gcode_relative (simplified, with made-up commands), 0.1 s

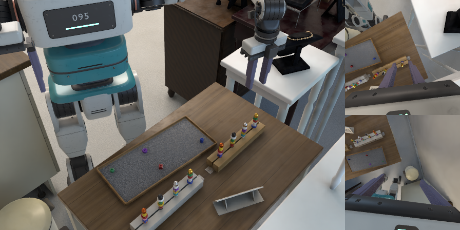R 425 -200 384, 0 0 -100, 0 -100 0, 128. L 381 490 198, 0 0 -100, -18 98 0, 42. Camera 1153 -35 966, -66 21 -72, 30 95 0

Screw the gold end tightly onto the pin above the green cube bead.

T2 G91 G1 X-4.1 Y-0.1 Z4.9 A0.1 B0.0 C2.1 S51.0
